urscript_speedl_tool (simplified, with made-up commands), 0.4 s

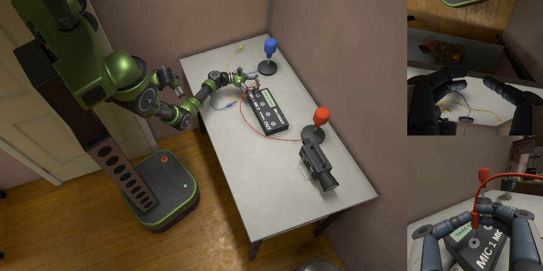R 180 1160 974, 84 0 -55, -55 -7 -83, 7, tips 0 -13 128, 12 11 130, -12 12 130. L -241 1228 1030, 27 96 7, -39 4 92, 25, tips 0 22 130, 12 -20 131, -12 -20 131. Base. Camera 2134, -8 85 52, 100 9 0

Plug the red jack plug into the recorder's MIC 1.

right: speedl(in_tool([-0.003, -0.001, 0.002, 0.00, 0.00, 0.00]), a=5)
right: rq_move(255)
right: set_thumb([0.000, 0.000, 0.000])
right: set_index([0.000, 0.000, 0.000])
right: set_middle([0.000, 0.000, 0.000])
left: speedl(in_tool([0.000, 0.000, 0.000, 0.00, 0.00, 0.00]), a=5)
left: rq_move(205)
left: set_thumb([0.000, 0.000, 0.000])
left: set_index([0.000, 0.000, 0.000])
left: set_middle([0.000, 0.000, 0.000])
set_base([0.000, 0.000, 0.000])
